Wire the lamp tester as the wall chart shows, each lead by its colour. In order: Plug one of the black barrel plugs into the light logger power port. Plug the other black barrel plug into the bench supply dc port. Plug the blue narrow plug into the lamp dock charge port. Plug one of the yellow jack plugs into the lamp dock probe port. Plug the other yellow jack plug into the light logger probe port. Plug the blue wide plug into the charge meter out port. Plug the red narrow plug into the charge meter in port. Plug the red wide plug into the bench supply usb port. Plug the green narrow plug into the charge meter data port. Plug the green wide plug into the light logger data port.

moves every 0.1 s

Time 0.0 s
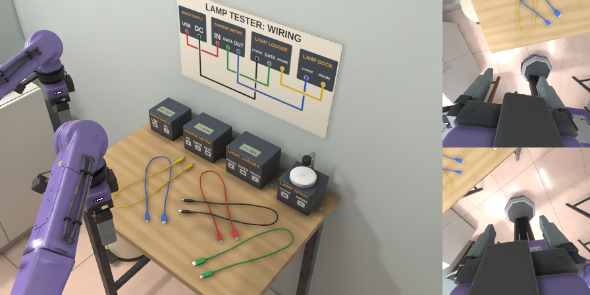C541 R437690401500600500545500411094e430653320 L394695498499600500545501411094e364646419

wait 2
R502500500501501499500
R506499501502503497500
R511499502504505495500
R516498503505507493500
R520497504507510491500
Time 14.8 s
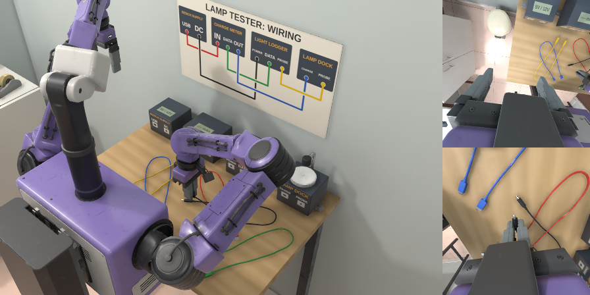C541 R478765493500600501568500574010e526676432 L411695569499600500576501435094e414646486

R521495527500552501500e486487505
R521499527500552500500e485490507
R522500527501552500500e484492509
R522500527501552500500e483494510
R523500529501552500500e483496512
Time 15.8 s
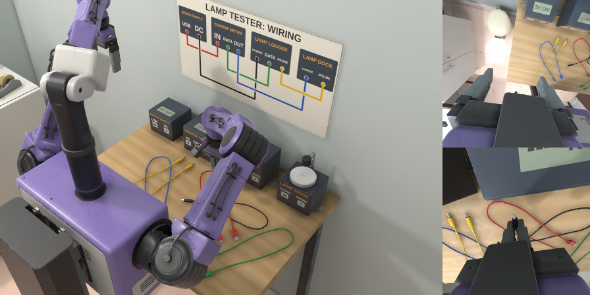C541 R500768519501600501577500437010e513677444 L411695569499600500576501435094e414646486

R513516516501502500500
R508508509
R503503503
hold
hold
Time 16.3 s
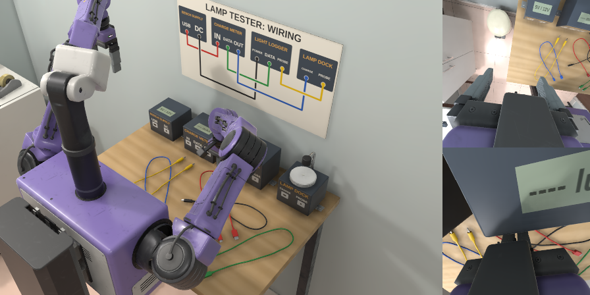C541 R504772524501600502576500435010e513681447 L411695569499600500576501435094e414646486

hold
R502500503
R505500505499500500500
R506500506
R506500506
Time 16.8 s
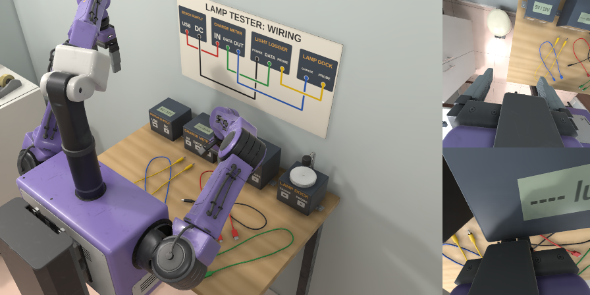C541 R505772525501600501576500435010e512683448 L411695569499600500576501435094e414646486

R506500507
R507500508
R508501510
R509501511
R508501510
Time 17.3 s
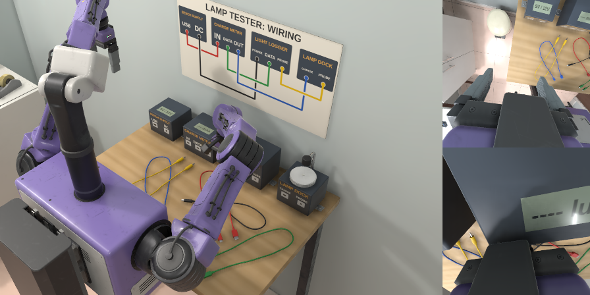C541 R507772527501600500576500435010e512686450 L411695569500600500576501435094e414646486

R506501508
hold
hold
hold
R502501502
R499501499
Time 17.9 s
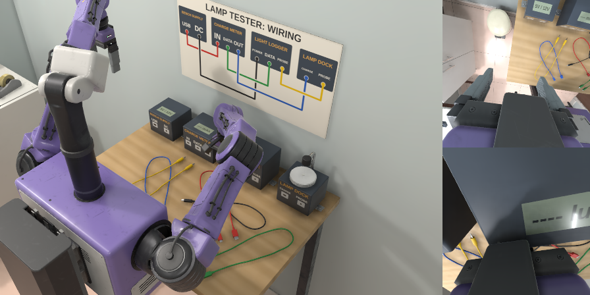C541 R508772527500600500576500435010e511687450 L411695569500600500576501435094e414646486

R498501498
hold
hold
hold
R499501498500500500512
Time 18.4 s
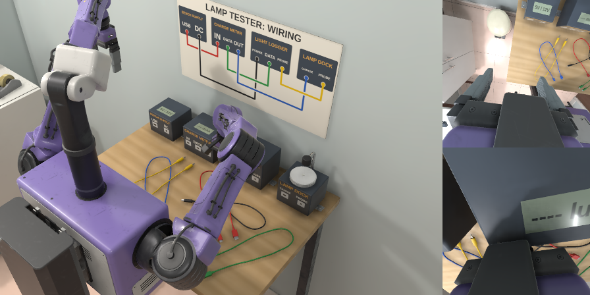C541 R508772527501600501576500435010e512685449 L411695570499600500576501435094e414646486

hold
hold
hold
R499491498 L502509498500506500460
R497476494e504486491 L505524495500517500460
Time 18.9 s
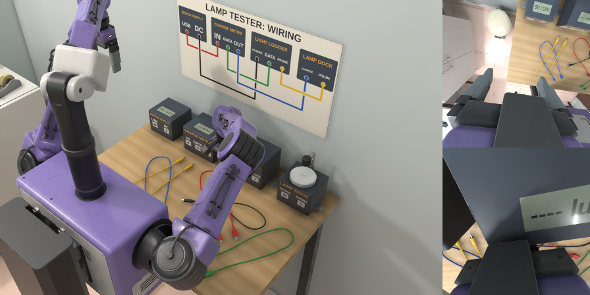C541 R507772527501600501576500435022e512684449 L411696569499600500575500434089e414646486

R499465483500499500500 L508540492500530500460
R505463468500497500500 L510550489500541500466
R513469455499495501504 L511553487501547500500e507502492
R518477446499493501500 L512552485501550500500e500499493
R521484443499493501500 L514547484501551500500e492495495
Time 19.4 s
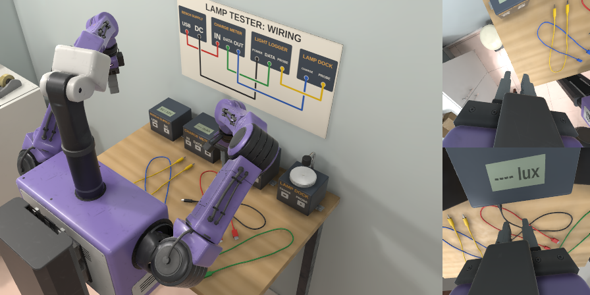C541 R510757512501600502580500439026e519670434 L416718565500600500522500402024e416647482

R522487441499492501500 L517543482500552500500
R522487441498492500500e525485446 L518538480500552500500
R523487441498491500500 L520534478500551500500
R523487441498491500500 L523529476501551500500
R523487441499492501500 L524526474500551499500e492496494
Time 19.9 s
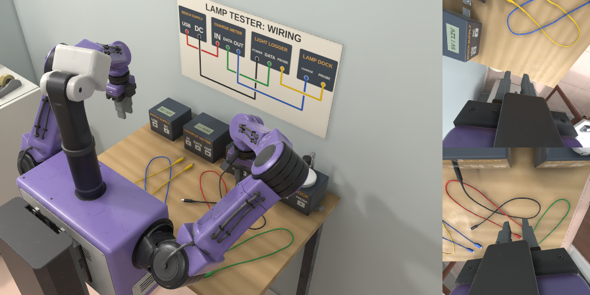C541 R520751485501600501587500450026e529663408 L424736555499600500443500418024e412644481

R522487441499493501500 L525522473500551499500
R522487442498493500500e512508436 L526519472500551500500
R520489447498494500500 L527517471500551500500
R517491454498495500500 L527516471500551500500
R512494468 L527516471500551499500
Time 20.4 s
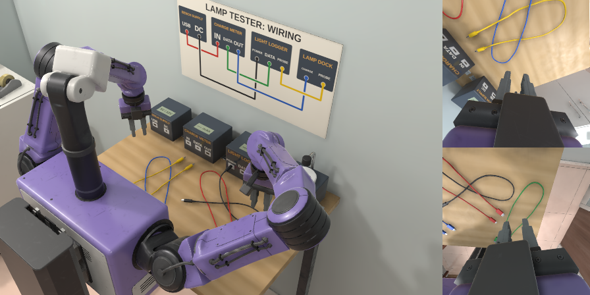C541 R529746460500600501591501459026e533666379 L436745542499600500401499486024e407642479

R506497483 L527516471500551499500e482496512
R502499494499499500500 L527516471499551499500e480497520
L528516471499551500500e476500531
L529517469499551500500e476505540
L530517468500551499500e479510547
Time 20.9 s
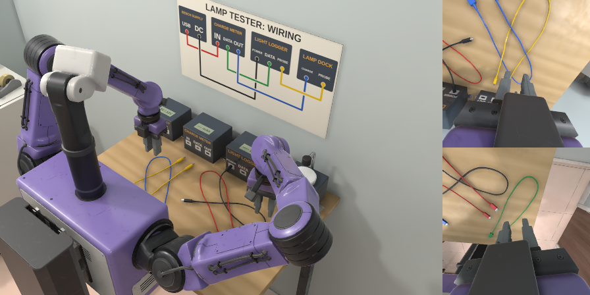C541 R530745456500600500592501461026e533668374 L448753528499600500423499564024e399642490

L531517467500551499500e486516550
L532518466500550499500e494523552
L534519464499550499500e503531552
L536520462499549499500e513538551
L535519464500544499500e521537541
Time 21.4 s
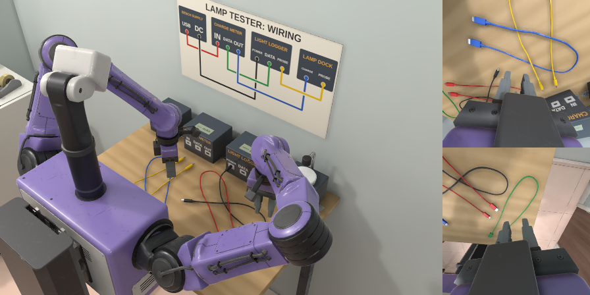C541 R530745455500600500592500461026e533667375 L463761511499600500494500600024e399653513

L530518468500536499500e524534530
L522513476500525499500e520526518
L511507487e511515509
L503502496500504500500
hold
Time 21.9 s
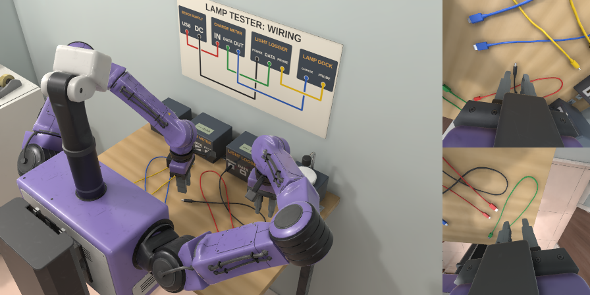C541 R530745455500600500592500461026e533667375 L472766501500600500530500595024e406663521

hold
hold
L504511499500496500500
L509521498500492500500
L511529497500490500500
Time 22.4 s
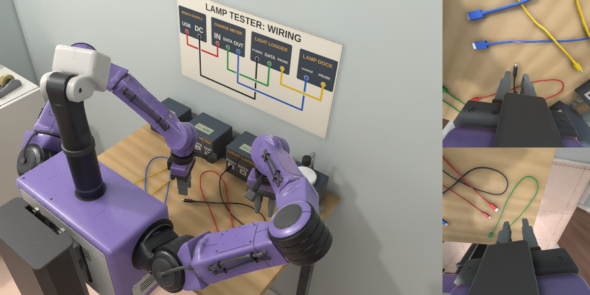C541 R530745455500600500592500461026e533667375 L473770501500600500526500597024e409664521

L511529497500491500500
L506526498
L502520499
L500511500
hold
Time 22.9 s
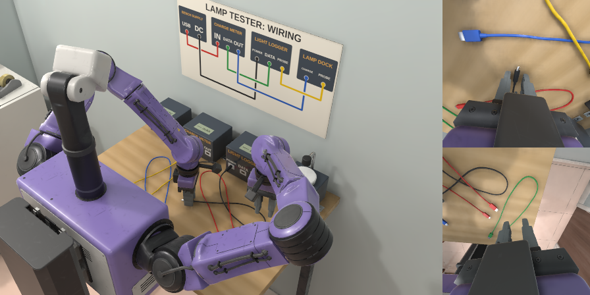C541 R530745455500600500592500461026e533667375 L476780500499600500518500598024e417669520

hold
L500500500500500500485
hold
hold
hold
hold
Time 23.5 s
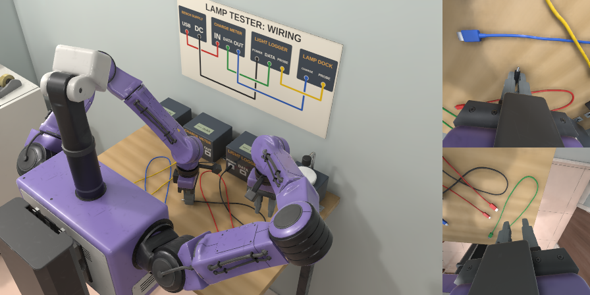C541 R530745455500600500592500461026e533667375 L476780500499600500518500598010e417669520

L500502500
L500504500
L500505500
L500504500500500500495
L500502500500500500495
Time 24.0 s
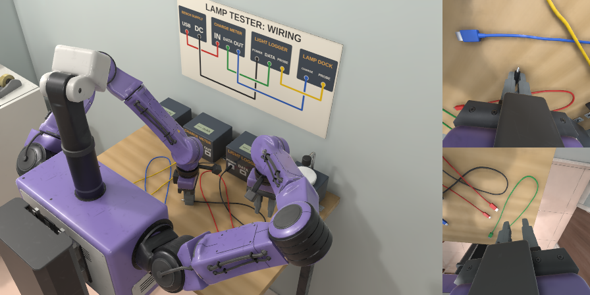C541 R530745455500600500592500461026e533667375 L476781500500600500518500598010e418669520

L500501500500500500495
hold
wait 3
L500488500500495500500
L499474500500489500500
L498461504500474500500
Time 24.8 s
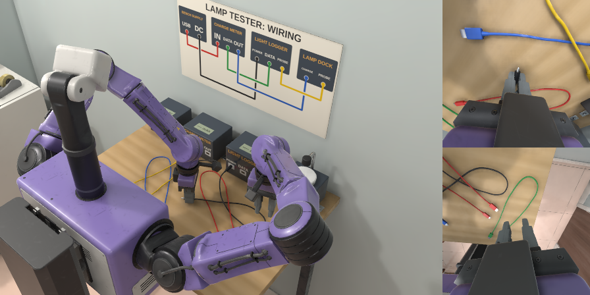C541 R530745456500600500592500461026e533667375 L476777500500600500512500599009e416667519

L494459509500460500500
L490467518500451500500
L486477525499448501500
L484488530499447501500
R500500501 L483495531500447501500
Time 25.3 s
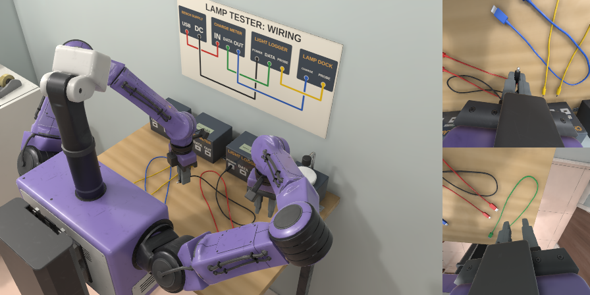C541 R530745455500600500592500461026e533667375 L472764508500600499442501582009e407656513

L483499530500448501500
L484500528500448501500
L485500528500448501500
L485500528501448501500
L485501527501448501500
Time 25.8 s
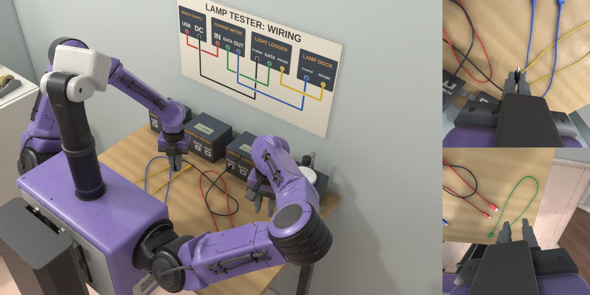C541 R530745456500600500592500461026e533667375 L465764522500600499401500511009e405651507

L485500527501448500500
L485500527500448500500
L485500527500448500500
L485501527500448501500e511499490
L485501527500448501500e512500490
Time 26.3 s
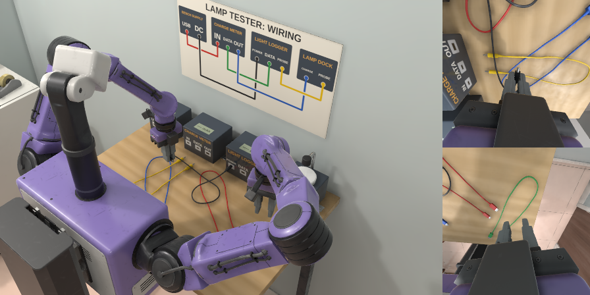C541 R530745456500600500592500461026e533667375 L459764533501600499420500440009e408650503

L485500528501448500500e512501492
L484500528501448500500e511502495
L484500530501448500500e512504497
L483500531500448500500e512506500
L482500532500448500500e512507502
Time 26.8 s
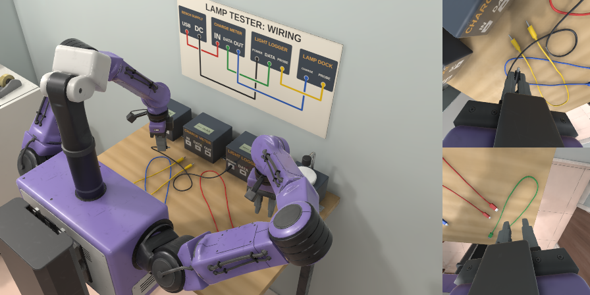C541 R530745456500600500592500461026e533667375 L451764548501600500501500400009e413651501

L482500534500448500500e512508504
L480502537501448500500e513511508
L481505539501450500500e512515513
L488514538501464500500e512521520
L497523533500479500500e511525524
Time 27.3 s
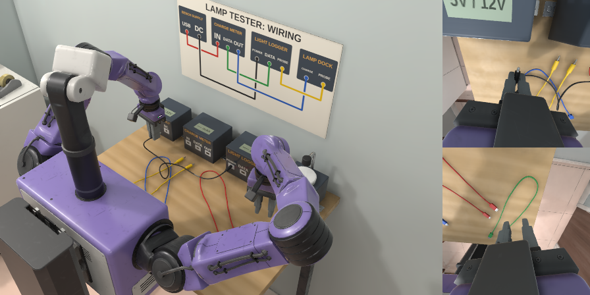C541 R530745455500600500592500461026e533667375 L444766565501600501571500430009e418657505

L505523525
L508517518501497500500
L507508510
hold
hold
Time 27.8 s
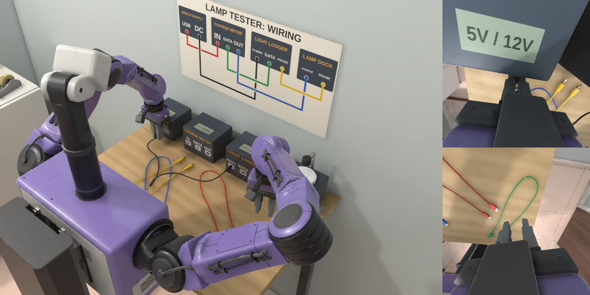C541 R530745456500600500592500461026e533667375 L446773573501600502576501436009e422665512

hold
hold
hold
L503499502
L506499504499501499500
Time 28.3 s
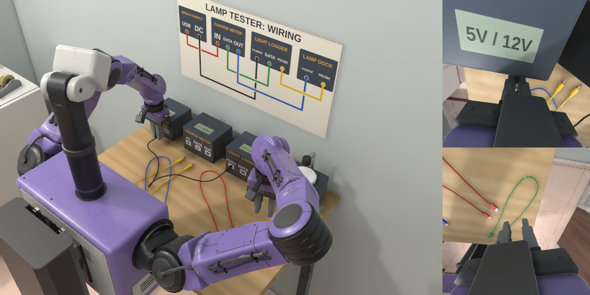C541 R530745456500600500592500461026e533667375 L446773573501600502576501435009e422665512

L507499505
L506500506
L506500508
L507500509
L508500510
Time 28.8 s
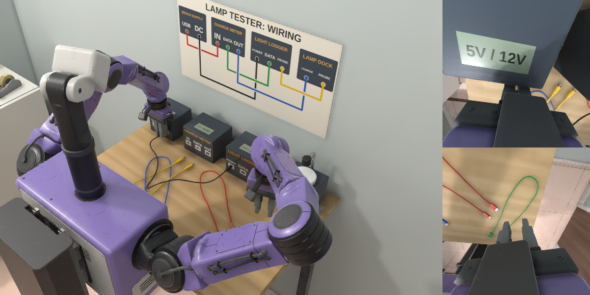C541 R530745455500600500592500461026e533667375 L449772576501600500576499435009e422667514

L509500511
L508501510
hold
L506501507
hold
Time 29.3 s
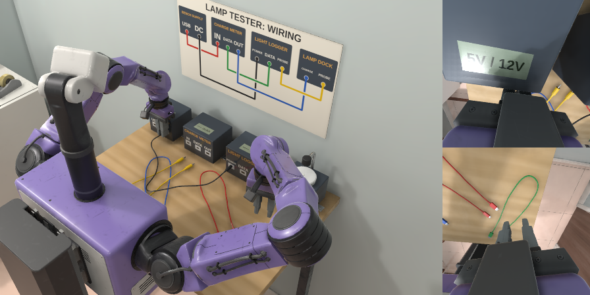C541 R529744455500600500592500461026e533667375 L450772577500600499576499435009e423669515

R502501502
hold
L503501503
L500501499
L499500498
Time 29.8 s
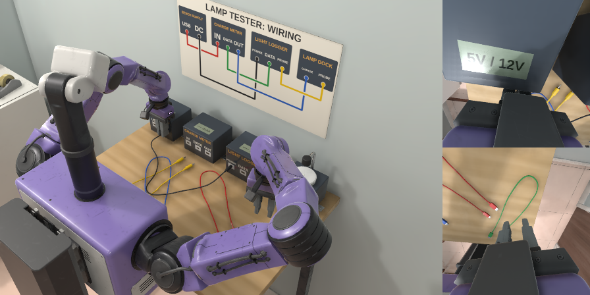C541 R530745455500600500592500461026e533667375 L450773577501600500576499435009e423668515

L499500498
R500500500
L500500498500500500500
R499500500 L499500498
L499500498500500500512
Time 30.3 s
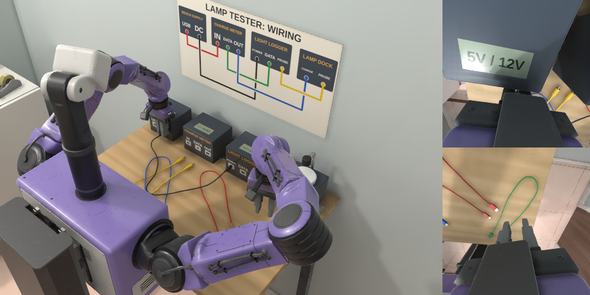C541 R530745456500600500592500461026e533667375 L450773577501600501576500435012e422667514

R500500500
R499500500 L499498499
R487503504500508500500 L497487497
R471507508500518500500e491484518 L494471493
R455510513500531499500e483474530 L483460485500504500500
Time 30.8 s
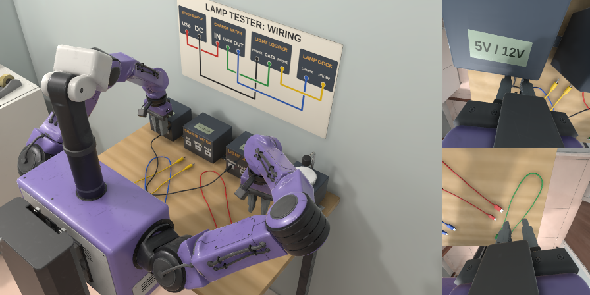C541 R524747458500600500586500449026e532665378 L448766575501600501576500435021e421664512

R444512516500541500500e474467540 L470459476500508500504
R440513517500548500500e465465546 L459464469499511500500
R440514517500551500500e457466547 L453470466499513501500
R443514517501553500500e451471545 L451474465498515501500
R446513516501553501500e447475542 L452476465498515501500
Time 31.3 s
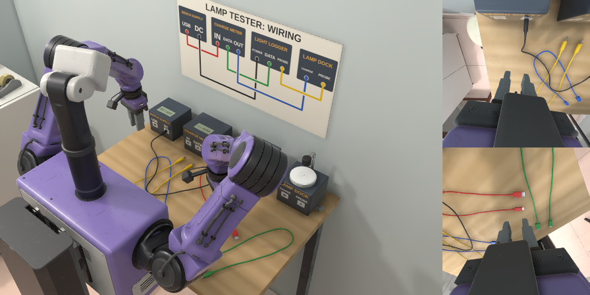C541 R498753466501600499525499403026e516649399 L428751561501600501562500422025e407647498

R448512515501554501500e444480539 L457479468499512501500
R448512516501554501500e442486536 L464482473499509501500
R448513516501554500500e440492532 L476489482
R447512517501553500500e439497528 L489495491499503501500
R446513517501553501500e439501525 L497499498
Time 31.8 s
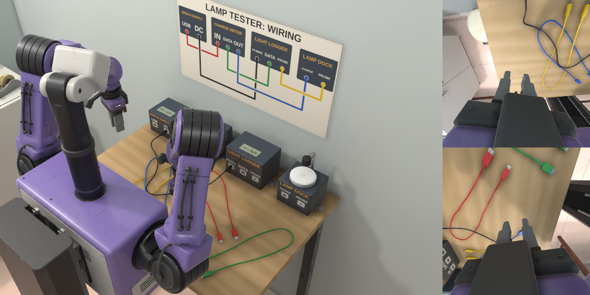C541 R474758474501600499444500417026e489643416 L416745552501600500553500415025e396641488

R444513518501553501500e438506522
R452512515501544501500e444508516 L500500500
R469507509501526501500e465507508
hold
hold
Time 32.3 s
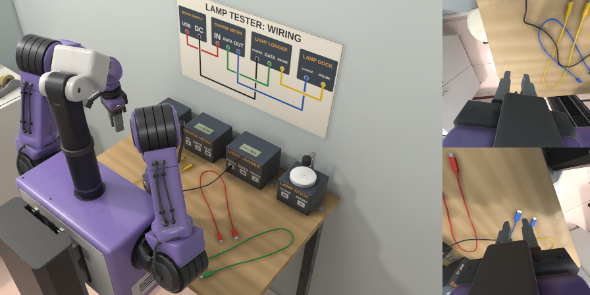C541 R458762479500600500412500453026e468646423 L416745553500600500553500415025e396641488

hold
R501500500500500500500
hold
R499500500
hold
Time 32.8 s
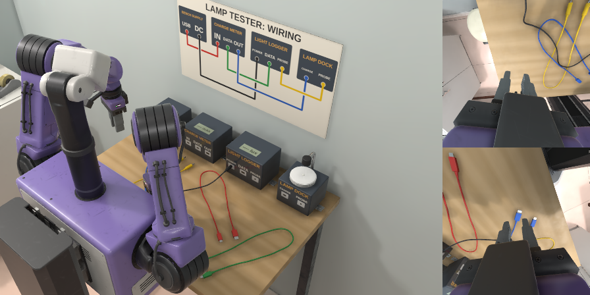C541 R459762479500600500412500453026e468646423 L416745553500600500553500415025e396641488

R499500500500493500500
R497501501500477500500
R495501501500461500500
R494501502500452500500
R494501502500449500500e528504510
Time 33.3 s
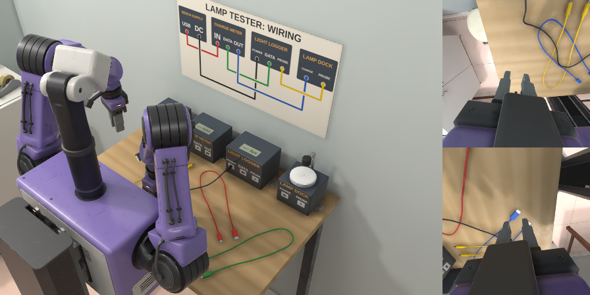C541 R457763480500600500438500422026e473646425 L416745553500600500553500415025e396641488

R495501502500449501500e537507513
R495501502500449501500e538509513
R495501502500449500500e533510512
R495501501500449500500e528511511
R495501501500450500500e527512510
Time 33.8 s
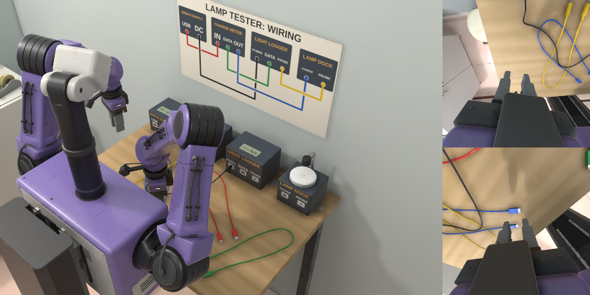C541 R455763481500600500524500403026e488650430 L416745553500600500553500415025e396641488

R495501501500450500500e526514511
R496501501500450500500e523514510
R496501501500449500500e520513509
R496501501500449500500e520514509
R496501501500449501500e522517510
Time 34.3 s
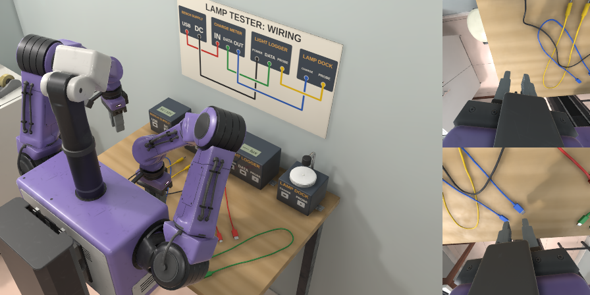C541 R453764481500600500587500451026e499657434 L416745553500600500553500415025e396641488

R496501501500450501500e523519510
R496501501500450500500e522521510
R496501501501450500500e520522510
R496501501500449500500e519523510
R496501501500449500500e517523509
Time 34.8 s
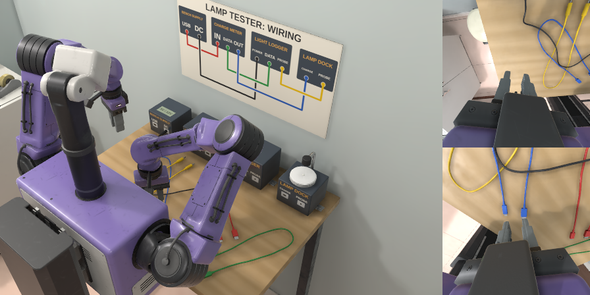C541 R451764482500600500595500530026e509666439 L416745553500600500553500415025e396641488

R496501501500449500500e515524509
R496501501500450500500e514523508
R496501501500450500500e513524508
R496501501501449500500e512524508
R496501501501449500500e512525507
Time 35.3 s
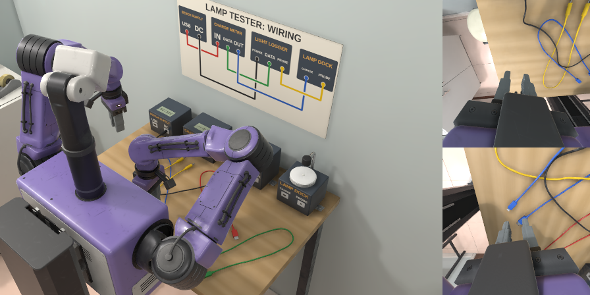C541 R449765483500600500543500590026e516677443 L416745553500600500553500415025e396641488

R496501501500449500500e509524507
R496501501500450500500e507525507
R495501501500449500500e506525507
R495501501500449500500e506524506
R495501501500449500500e504524506
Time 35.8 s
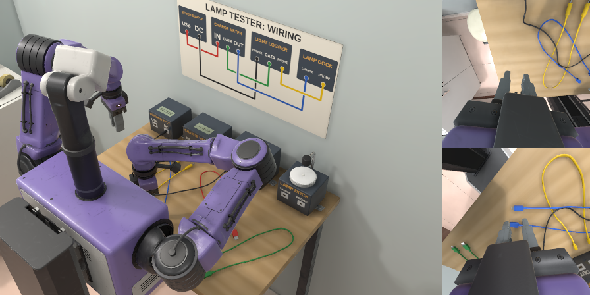C541 R447765483500600499463501593026e519689446 L416745553500600500553500415025e396641488

R495502502500450500500e504523505
R495502502501450500500e502523505
R495501501501449501500e500524505
R495501501500449500500e502525504
R495501502500449500500e498523505
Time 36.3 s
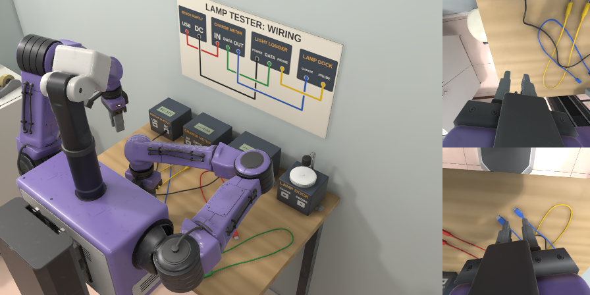C541 R445766484500600500407500537026e520700448 L416745553500600500553500415025e396641488

R494502502500449500500e497524505
R494502501500456500500e497521504
R495501501500473500500
R498500500
hold
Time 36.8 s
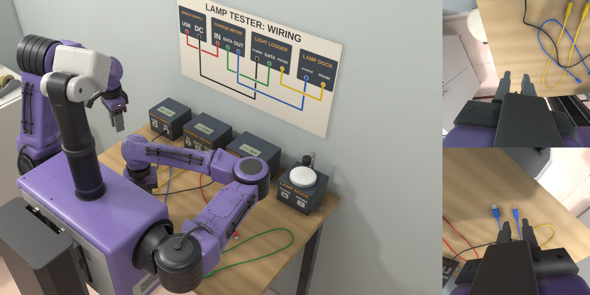C541 R443766485500600500401500489026e519708450 L416745553500600500553500415025e396641488

hold
hold
R500511501500500501500
R500521503500499501500
R500529503
R500528503501499500500
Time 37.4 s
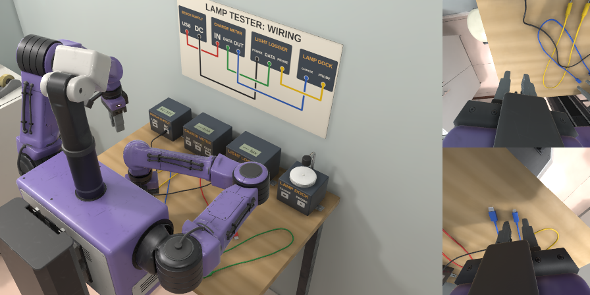C541 R443774485499600499401499488026e519712450 L416745553500600500553500415025e396641488

R500525501e498518500
R500519500e499517499
R500511500e500510499
hold
hold
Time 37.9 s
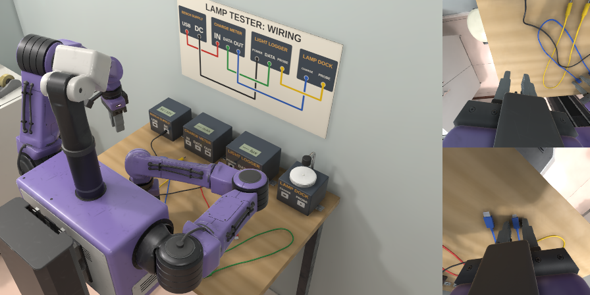C541 R443780486500600500401500488026e519717450 L416745553500600500553500415025e396641488

R500500500500500500485
hold
hold
hold
hold
